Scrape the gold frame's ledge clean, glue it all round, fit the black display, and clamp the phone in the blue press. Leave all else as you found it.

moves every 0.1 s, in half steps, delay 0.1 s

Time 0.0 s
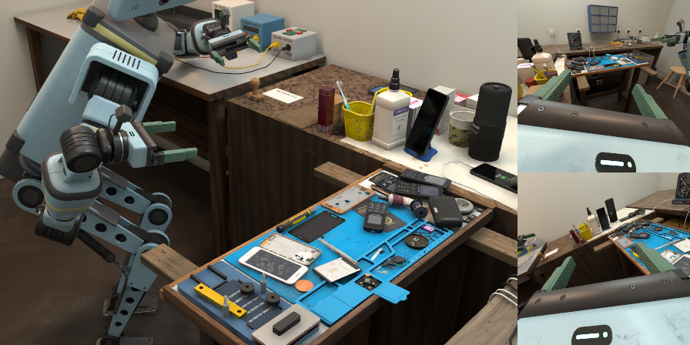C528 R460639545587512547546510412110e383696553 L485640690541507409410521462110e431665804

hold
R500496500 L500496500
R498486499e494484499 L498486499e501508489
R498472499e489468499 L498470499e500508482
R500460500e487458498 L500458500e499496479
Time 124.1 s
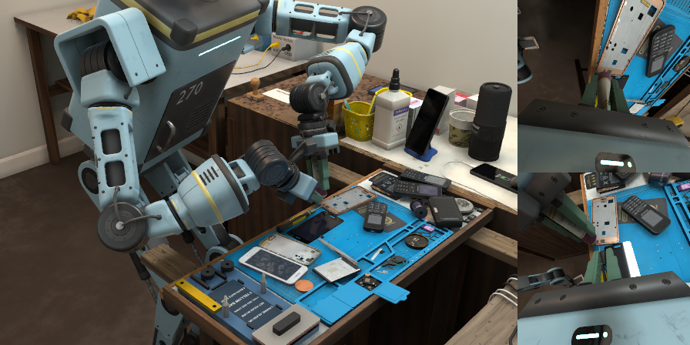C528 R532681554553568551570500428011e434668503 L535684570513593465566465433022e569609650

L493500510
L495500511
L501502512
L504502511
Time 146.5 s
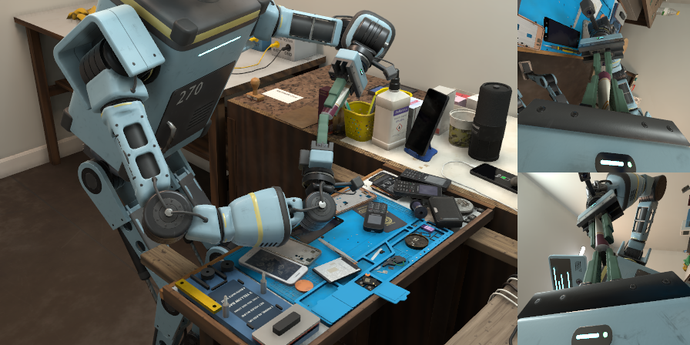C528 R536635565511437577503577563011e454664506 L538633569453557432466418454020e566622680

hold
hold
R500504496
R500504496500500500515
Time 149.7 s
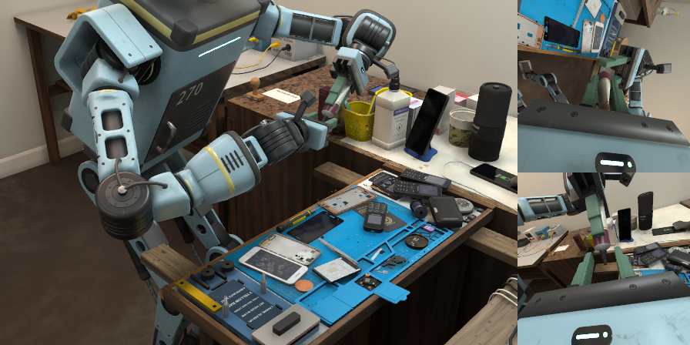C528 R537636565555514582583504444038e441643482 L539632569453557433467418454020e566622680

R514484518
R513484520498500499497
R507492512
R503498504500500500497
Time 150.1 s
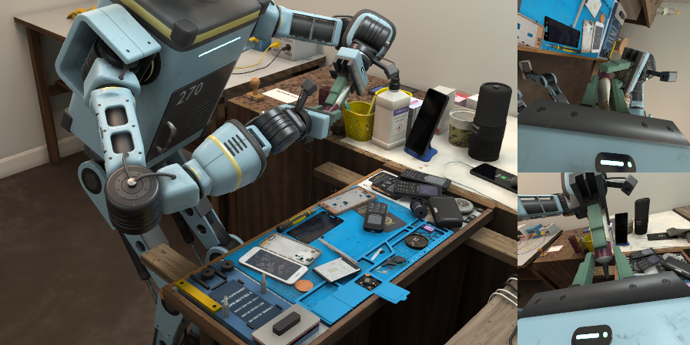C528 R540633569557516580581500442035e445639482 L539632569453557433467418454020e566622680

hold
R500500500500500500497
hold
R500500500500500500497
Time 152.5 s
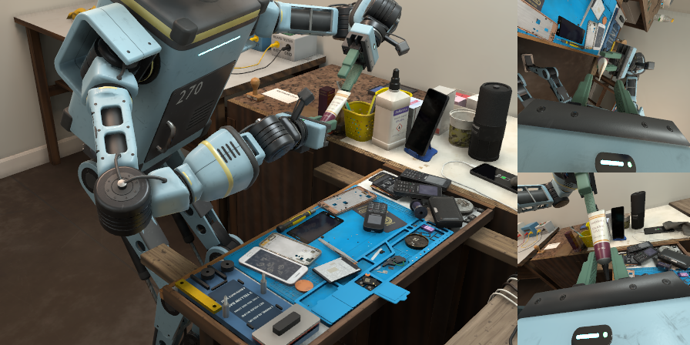C528 R538639564560520577579502438025e441639481 L547621583454558432474419448040e564616691

R528538502486524524500 L519474547525474526500
R533540505484526528500 L522472555532466531500
R538540505484530528500 L525468568536460535500
R538542503483532530500 L526470575539456539500e477460547
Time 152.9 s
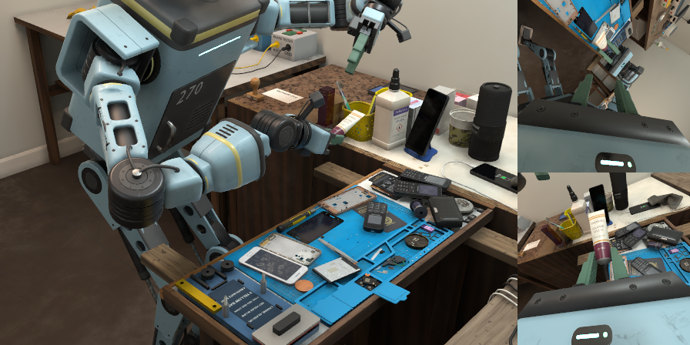C528 R544648564567539563566509425025e447635480 L552615595457563435504429429040e561610699

R538542503483534530500 L527476578539452539500
R537540502483532530500 L528484580539452539500
R534542503483532530500 L528492583537450538500
R534542503483532530500 L528496585537448538500
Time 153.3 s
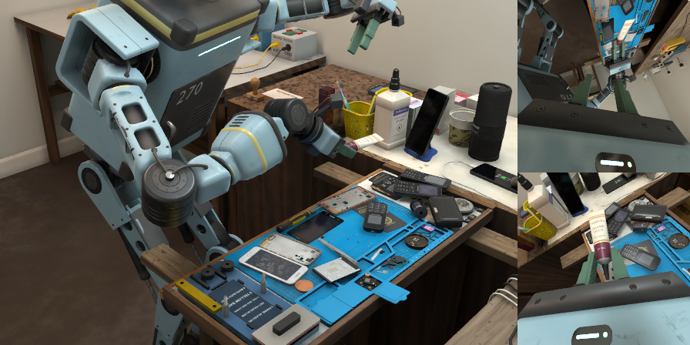C528 R552656565568560541543511411025e460639488 L558611612460569439548459422040e555603710

R533540505483530530500 L528500585536448535500
R531540504483530530500 L528504585536450535500
R530544503481530529500 L530508588536448535500
R530550503482528527500 L534512590534446535500
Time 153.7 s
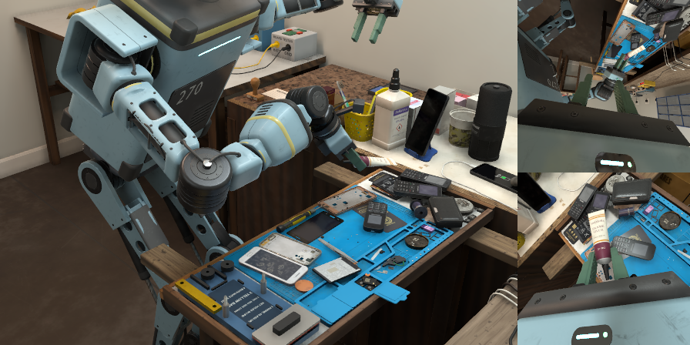C528 R559666566559579518519507402025e474639499 L564611630464575444581495442040e547601720

R528556502486524524500 L539518593533446532500
R519562503492516516500 L544526593532448531500
R513562502496510509500e510512525 L547532590531448528500
R513558500 L550536589530448526500
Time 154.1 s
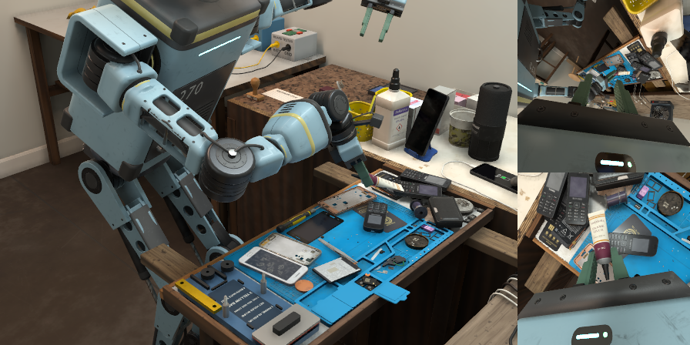C528 R564679566548588502504501400025e484639510 L573615650467579449594527481040e540600727

R521544502 L552536590528450525500
R530530502 L552540590528450525500
R538514501 L549540586527450522500
R539506501 L542542574525454521500
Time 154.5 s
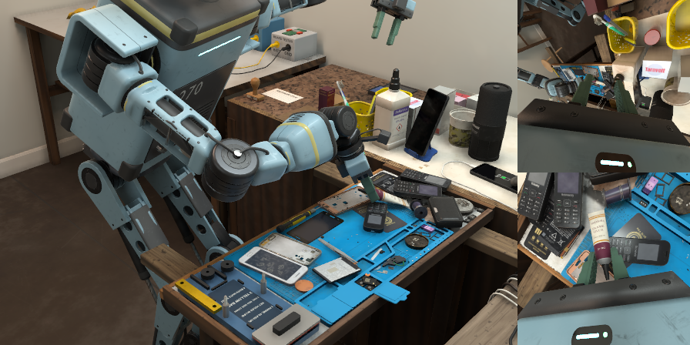C528 R570687566547588501502500400025e486641514 L584623669471584454587544524040e536600730

R539506501 L531544555522458519500
R541508502 L514552522517466515500
R535508501500500496500 L499556497513472509500
R524512501501500489500 L490558484512476508500
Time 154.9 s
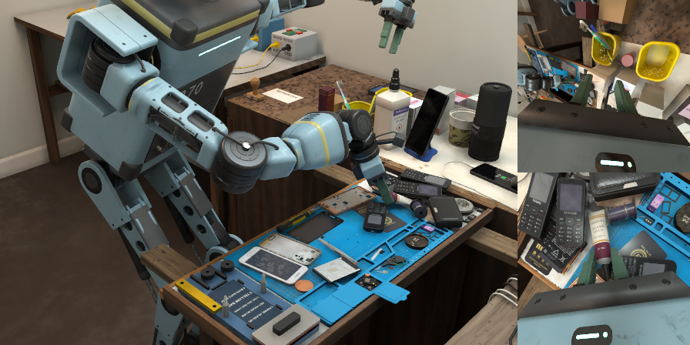C528 R578689567547588501503500400025e490640520 L589633678472586458569548553040e535601730

R514516503502500483500 L487558480512476508500
R508516502500500482500 L487558480512476508500
R503512504500500487500 L488556483510478507500
L490546484508482506500
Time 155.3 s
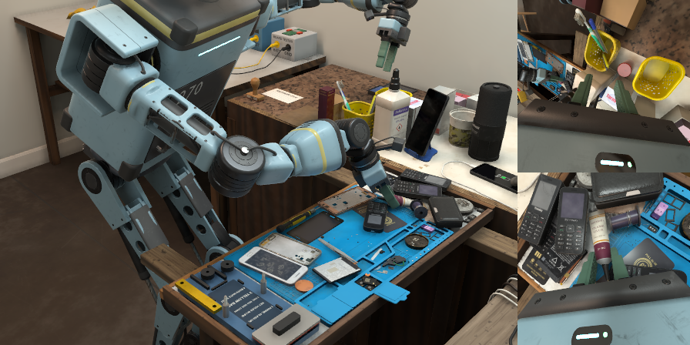C528 R581692567557582501503500400025e488643521 L587646675474588461555546569040e533601732

L495532488505488504500
L498514495
L500504500500498500500
L500500500
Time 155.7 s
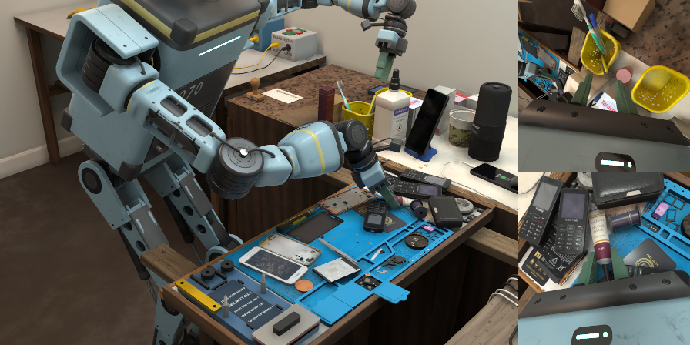C528 R581692567558582501502500400025e488644520 L586652673475589462549546574040e533601732

hold
hold
R500502500500500500514
hold
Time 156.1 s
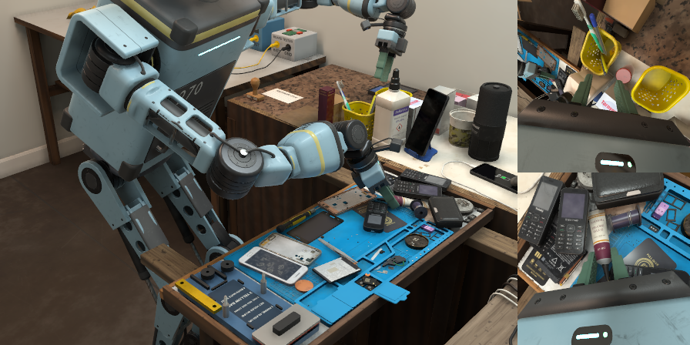C528 R581692567558582501502500400028e488644520 L586652673475589462549546574040e533601732

hold
hold
R496492500
R485480499
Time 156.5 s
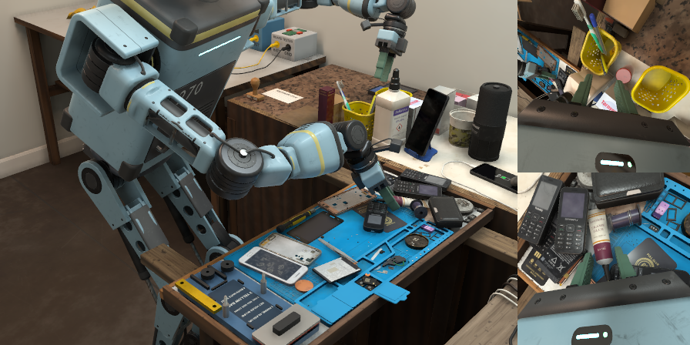C528 R581692567558582501502500400039e488644520 L586652673475589462549546574040e533601732

R474462498
R465444499
R457444497501494498508
R448458497503482495500
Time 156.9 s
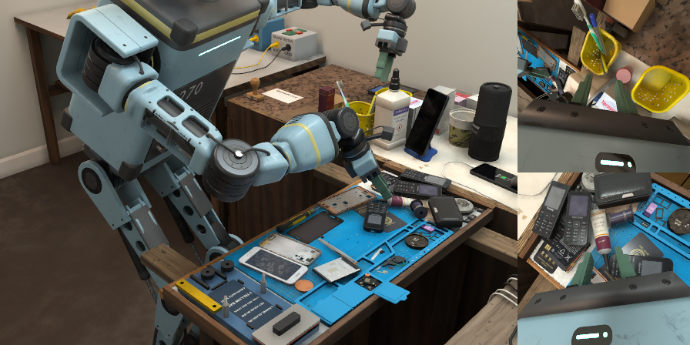C528 R575683567558581502503500400040e486642516 L586652673475589462549546574040e533601732

R439478492505470489513
R434496490507462486500
R428508492506458483514
R424512492507454481500
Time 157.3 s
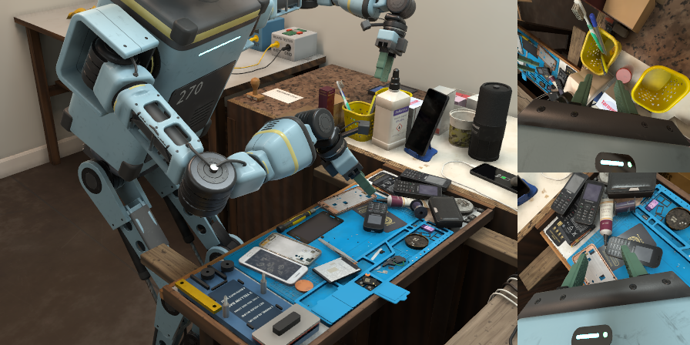C528 R562679565563575518526502403067e475643503 L586652673475589462549546574040e533601732

R426510493509456482510e419492434
R433508492507460486500
R449510495505470489500
R470518497504482493500
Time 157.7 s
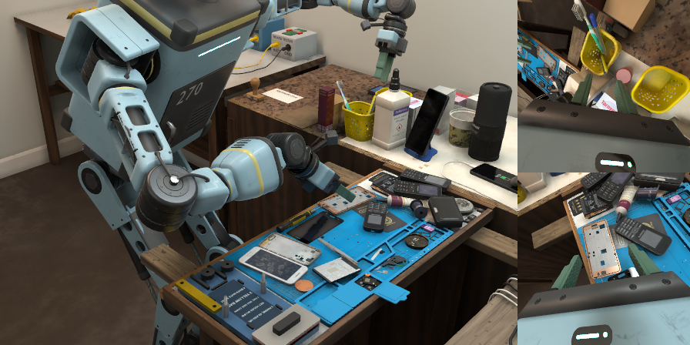C528 R547681564563566541554501416083e458642489 L585652673475589462549546574040e533601732

R485520499502492496500
hold
R500502500500498500503
hold
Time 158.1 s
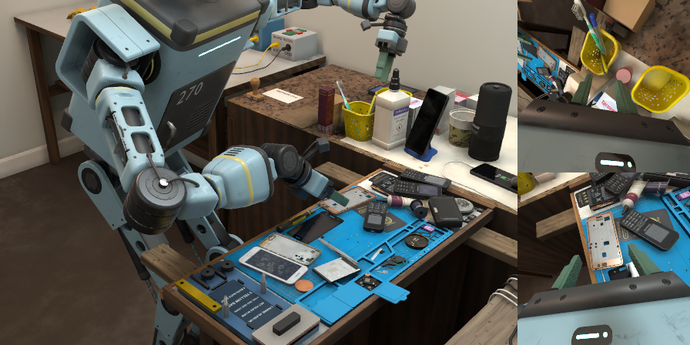C528 R544684564562564545559500419083e453642486 L586652673475589462549546574040e533601732

hold
hold
hold
R501512503500500500497 L497512496496502503497
